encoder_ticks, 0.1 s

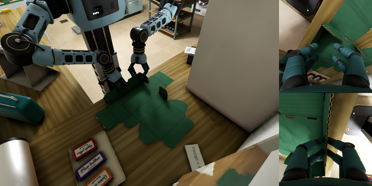R joints 76 48 -116 123 -134 54 85, 366 -112 46, 22 20 -95, -97 -8 -24, 0, tips 19 -7 127, 19 5 127, -19 5 127, -19 -7 127. L joints 70 28 -95 109 -118 71 123, 397 -3 101, 13 -20 -97, 79 61 -2, 37, tips 19 26 131, 19 -27 131, -19 -26 131, -19 26 131. Torso joints 885. Base. Camera 902 -349 656, -54 36 -76, 62 78 -6
2918,2595,723,3453,522,2662,3019,0,19,-7,127,19,5,127,-19,5,127,-19,-7,127,2843,2361,972,3293,705,2857,3451,37,19,26,131,19,-27,131,-19,-26,131,-19,26,131,885,0,0,2048

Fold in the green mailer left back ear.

2917,2592,721,3444,526,2655,3010,0,19,10,118,19,-27,102,-19,-27,101,-19,27,99,2865,2346,927,3344,659,2868,3403,35,19,25,131,19,-25,131,-19,-26,131,-19,25,131,885,0,0,2048
